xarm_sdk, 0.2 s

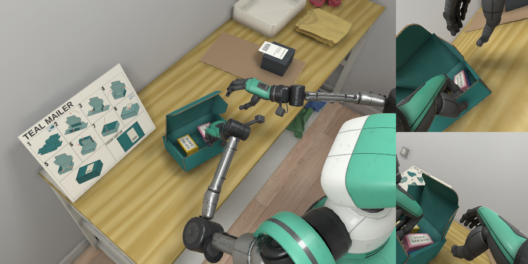R 611 -72 166, 43 45 -79, 73 35 59, 56, tips 15 12 124, 21 82 125, 4 82 125, -13 83 122, -27 85 109. L 529 43 81, -6 1 -100, -100 7 6, 0, tips 15 -38 124, 19 -51 125, 5 -51 124, -12 -51 122, -28 -52 109. Base. Camera -30 519 1149, 49 -33 -81, -54 -84 1
right.set_servo_cartesian([611.1, -72.4, 165.8, 142.9, -10.1, 123.2])
right.set_gripper_position(492)
right.move_thumb(14.8, 11.8, 124.4)
right.move_index(21.2, 82.4, 125.0)
right.move_middle(3.9, 82.3, 125.1)
right.move_ring(-12.7, 82.8, 121.7)
right.move_little(-27.4, 84.7, 109.4)
left.set_servo_cartesian([528.8, 43.4, 80.9, 176.7, 0.3, -93.9])
left.set_gripper_position(0)
left.move_thumb(15.0, -38.3, 124.4)
left.move_index(18.9, -51.3, 125.4)
left.move_middle(4.6, -51.4, 124.4)
left.move_ring(-11.9, -50.9, 121.6)
left.move_little(-28.1, -51.6, 109.2)
base.move(0.0, 0.0, 0.0)

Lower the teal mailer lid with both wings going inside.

right.set_servo_cartesian([611.1, -72.3, 165.8, 143.0, -10.1, 123.2])
right.set_gripper_position(491)
right.move_thumb(15.5, 12.2, 124.4)
right.move_index(21.2, 82.2, 125.0)
right.move_middle(3.9, 82.5, 125.2)
right.move_ring(-12.6, 82.5, 121.8)
right.move_little(-27.4, 84.9, 109.4)
left.set_servo_cartesian([519.8, 44.4, 64.5, 183.6, 0.4, -93.8])
left.move_thumb(16.3, -56.4, 117.8)
left.move_index(19.3, -39.3, 120.4)
left.move_middle(4.0, -47.9, 123.3)
left.move_ring(-12.4, -49.8, 121.3)
left.move_little(-28.6, -51.7, 108.9)
